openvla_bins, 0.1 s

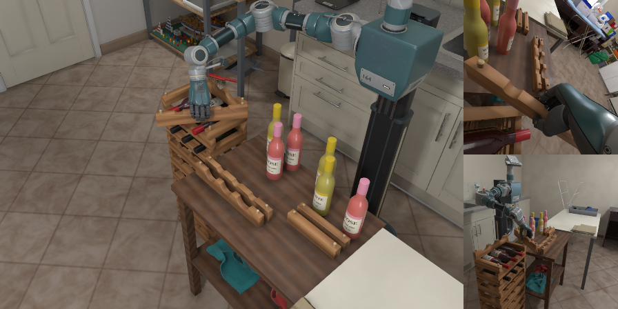R -104 -158 1644, -2 64 77, 15 76 -63, 17, tips 15 33 124, 22 65 125, 4 65 124, -13 70 121, -28 72 109. Base. Camera 1146, -1 -74 -67

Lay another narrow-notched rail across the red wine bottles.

124 124 133 127 139 138 5 128 128 128 128 128 128 128 128 128 128 128 128 128 128 128 128 128 128
